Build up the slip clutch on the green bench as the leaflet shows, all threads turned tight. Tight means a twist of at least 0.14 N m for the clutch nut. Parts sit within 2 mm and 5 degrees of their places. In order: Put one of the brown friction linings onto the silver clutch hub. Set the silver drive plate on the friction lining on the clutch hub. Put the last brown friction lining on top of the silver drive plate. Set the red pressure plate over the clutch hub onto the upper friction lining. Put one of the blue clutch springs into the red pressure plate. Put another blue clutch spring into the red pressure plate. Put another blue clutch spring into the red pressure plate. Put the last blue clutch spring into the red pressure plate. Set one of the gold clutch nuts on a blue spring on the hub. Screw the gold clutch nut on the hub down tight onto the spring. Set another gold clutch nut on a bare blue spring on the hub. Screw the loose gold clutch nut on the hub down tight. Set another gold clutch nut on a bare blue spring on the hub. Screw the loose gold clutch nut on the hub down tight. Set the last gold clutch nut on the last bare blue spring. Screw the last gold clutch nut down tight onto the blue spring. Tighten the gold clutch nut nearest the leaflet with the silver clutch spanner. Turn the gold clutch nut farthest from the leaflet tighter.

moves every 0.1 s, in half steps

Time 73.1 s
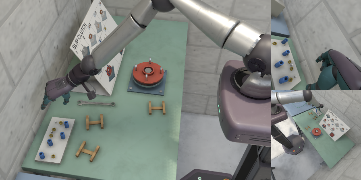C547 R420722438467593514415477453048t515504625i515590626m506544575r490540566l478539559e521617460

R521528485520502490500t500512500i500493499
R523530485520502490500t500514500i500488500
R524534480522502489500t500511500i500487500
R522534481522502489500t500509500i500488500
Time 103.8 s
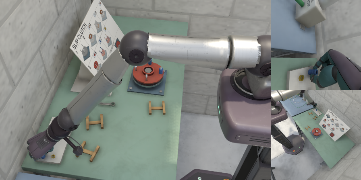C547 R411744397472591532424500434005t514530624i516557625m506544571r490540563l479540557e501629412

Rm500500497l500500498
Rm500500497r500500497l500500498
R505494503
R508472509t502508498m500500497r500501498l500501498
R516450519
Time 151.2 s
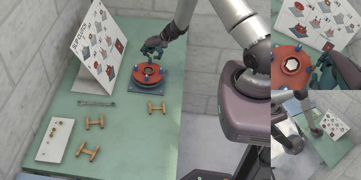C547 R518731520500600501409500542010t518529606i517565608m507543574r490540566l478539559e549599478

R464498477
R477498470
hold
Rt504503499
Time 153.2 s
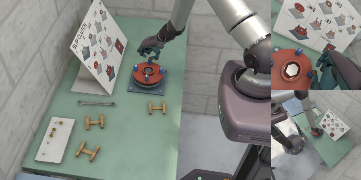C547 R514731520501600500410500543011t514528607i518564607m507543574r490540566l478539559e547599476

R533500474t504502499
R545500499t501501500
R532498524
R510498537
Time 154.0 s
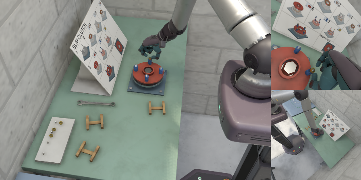C547 R515732521500600500409500542010t517529607i518564608m507543574r490540566l478539559e548600477

R494498460
R515498456t503502499i500501500
R533498474
R545498499
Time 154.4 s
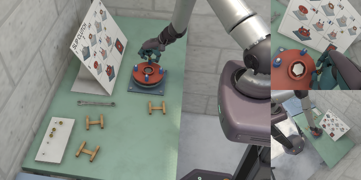C547 R515732516500600500409500542009t518529607i518565607m507543574r490540566l478539559e547598476

R532498524
R512498538i500499500
R491500543i499497500
R469500525i500496499
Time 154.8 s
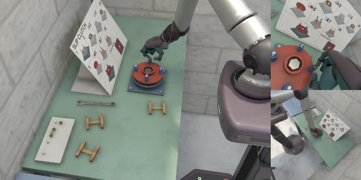C547 R518732520500600501409500542010t518529606i518566608m507543574r490540566l478539559e549599477

R460500496
R469498472t499500500
R493498459
R515498456
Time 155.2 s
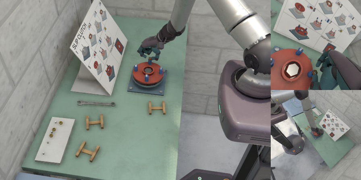C547 R514732518500600500409500542011t515528607i518564608m507543574r490540566l478539559e547599476

R534498476t503502499
R545498501
R532498524t501500500
R512498538i500499500
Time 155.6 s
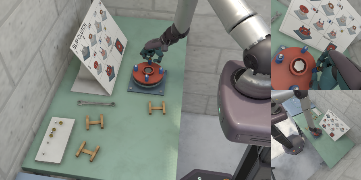C547 R518732515499600500409499541010t518530606i518566608m507543574r490540566l478539559e548598476

R491500543t499500500
R471500527
R460500496
R469498472
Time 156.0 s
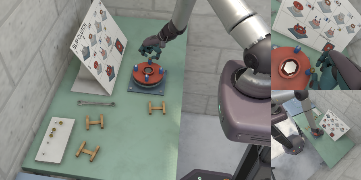C547 R515732521500600500409500542009t517529606i518564608m507543574r490540566l478539559e548600477

R495498460
R515498456t504501500
R533498474
R545498499
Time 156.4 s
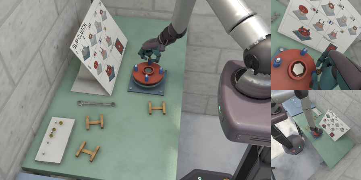C547 R516732515500600500409500542009t518529607i518564608m507543574r490540566l478539559e547598476

R532498524
R510498537t499500500
R488500541
R471500529
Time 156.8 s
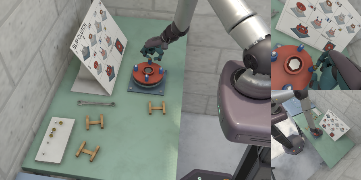C547 R518732520500600501409500542010t518529607i518565608m507543574r490540566l478539559e549599477

R468498511
hold
hold
hold
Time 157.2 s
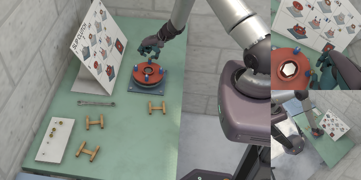C547 R515732522500600500409500542010t516528607i518564608m507543574r490540566l478539559e547600477

hold
R490498484t502501499
R487498468
R499498455t502502499
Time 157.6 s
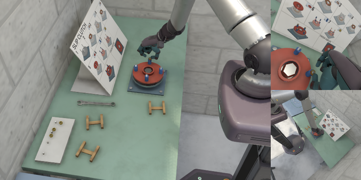C547 R514732521500600501409500543010t515528607i518564608m507543574r490540566l478539559e547600477

R517498453t504502499
R532500470t505502499e513490503
R545500499t501500500
R532500524t499499500
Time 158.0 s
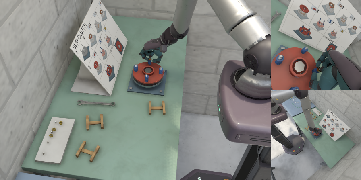C547 R518732515500600501409500542009t519530606i518565608m507543574r490540566l478539559e548598476

R510498539
R488498541
R472498531
R463500498
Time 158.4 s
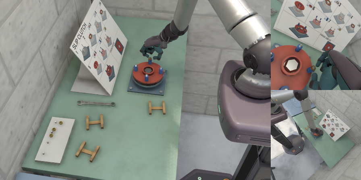C547 R517732521500600500409500542009t518529606i518564608m507543574r490540566l478539559e549600478

R470500474
R494498460
R515498456t503501500
R533500472
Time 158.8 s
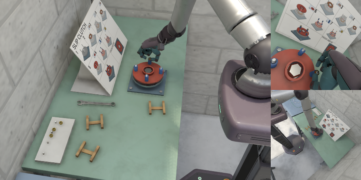C547 R514732517500600500409500542010t516529606i518564608m507543574r490540566l478539559e547599476

R545500499
R532498524
R512498538
R488500541
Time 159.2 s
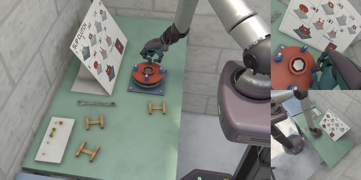C547 R518732516500600500409500541010t518529606i519566608m507543574r490540566l478539559e549599477

R472498533
R468496513
R472494494i498507503
R491492479i497511504
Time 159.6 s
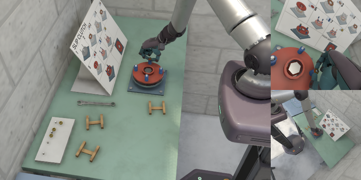C547 R515733519501600500409501542005t518529606i520555605m507543574r490540566l478539559e547600477

R510492469i496513504
R532496479i498507502
R545498499i500500499
R533498521i501497499
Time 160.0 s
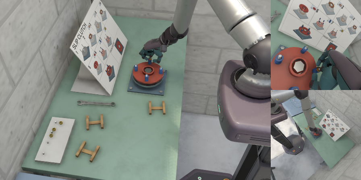C547 R517732515500600501409500542011t518529606i517568609m507543574r490540566l478539559e548598477

R510498537
R485500534i501493498
R466500522i500494498
R458500495i500498499
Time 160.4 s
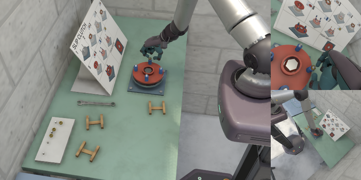C547 R518732521500600500409500542009t518529606i518564608m507543574r490540566l478539559e549600478

R470498474i500501500
R493498459
R513498456t504503499
R533498472t504503498
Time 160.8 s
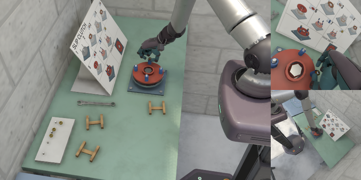C547 R514732516500600500409500542010t517529607i518565607m507543574r490540566l478539559e547599476

R545498499t501501499
R534500523
R512500538t499499500
R490500537i500495499
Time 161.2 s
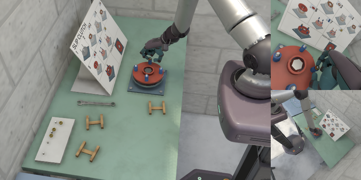C547 R519732518500600501409500542011t518530606i518568609m507543574r490540566l478539559e549599477

R466500522i500495499
R458498495
R470498474i499500500
R494496460i500501500
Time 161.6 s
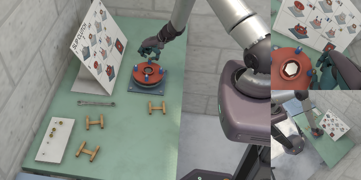C547 R515733520501600500409500542011t515527607i518564608m507543574r490540566l478539559e547600477

R512498461t503503499
R519498482t503503499
R518498508t501501500
R510498518
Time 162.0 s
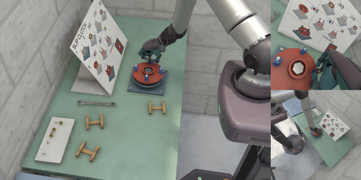C547 R516732516500600501409500542009t518530606i518565608m507543574r490540566l478539559e547599476

hold
hold
hold
hold
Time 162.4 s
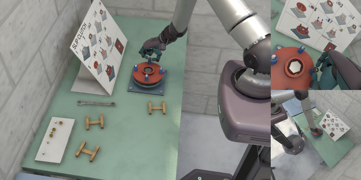C547 R516732518500600500409500542009t518530606i518565608m507543574r490540566l478539559e548599477

R518496490
R530496487
R525496503
R509498521
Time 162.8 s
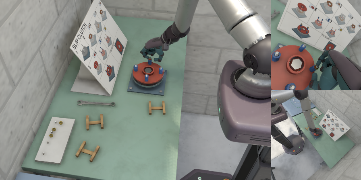C547 R519732518500600500409500542011t518530606i517569609m507543574r490540566l478539559e549598477

R485500528i501494498
R465500520
R458498495
R470498474i499500500
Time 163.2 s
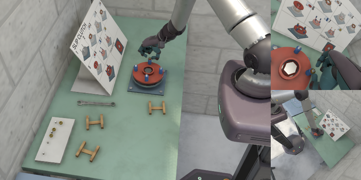C547 R515732521501600500410500543011t515527607i518563607m507543574r490540566l478539559e548600477

R493498459
R515500456
R533500474t503502499i500501500
R545500499
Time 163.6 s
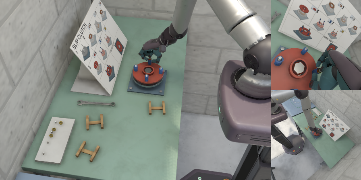C547 R516732515500600500409500542009t518529606i518564607m507543574r490540566l478539559e547598476

R532498524t499500500
R512500538t499500500
R491500545
R475500536i499498500
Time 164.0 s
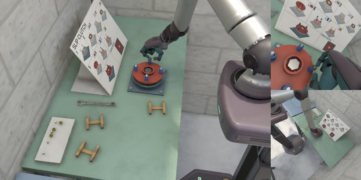C547 R518732520500600500409500542009t517530606i518565607m507543574r490540566l478539559e549599477

R461500500
R467498472
R493496459
R515498454t505501499
